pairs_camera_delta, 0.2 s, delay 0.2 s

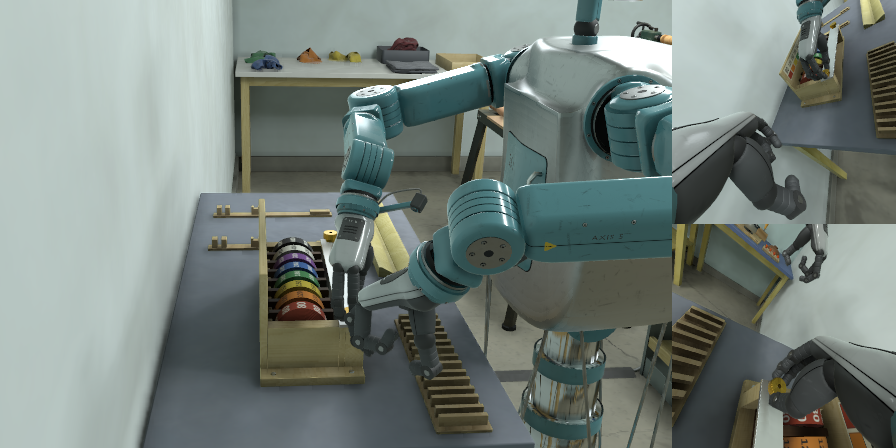R 23 126 1119, -2 94 33, -34 30 -89, 18, tips 13 30 124, 26 62 126, 7 64 125. L 61 158 832, -2 94 34, 78 23 -58, 30, tips 16 -15 107, 16 -78 108, 6 -44 74. Base. Camera 601, 3 -94 -34

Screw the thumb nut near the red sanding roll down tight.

R: position x=-1 y=+0 z=+0 rotation rx=+0.1 ry=+7.3 rz=+3.1 grip=-15 thumb thumb_x=+10 thumb_y=+34 thumb_z=-16 index index_x=-5 index_y=-19 index_z=-7 middle middle_x=-2 middle_y=-17 middle_z=-8 | L: position x=+0 y=+0 z=+0 grip=-1 thumb thumb_x=+0 thumb_y=+0 thumb_z=+0 index index_x=+0 index_y=+0 index_z=+0 middle middle_x=+0 middle_y=+0 middle_z=+0 | base forward=+0 left=+0 turn_left=+0.0
